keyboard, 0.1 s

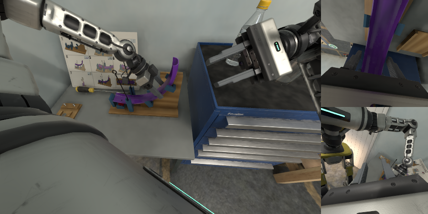R 121 151 209, -93 26 -25, -36 -57 73, 40. L 2 365 375, 60 80 -7, 9 2 100, 72. Base. Head 31 53. Camera 1263, 0 80 60, 100 0 0

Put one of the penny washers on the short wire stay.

L> a4 r6
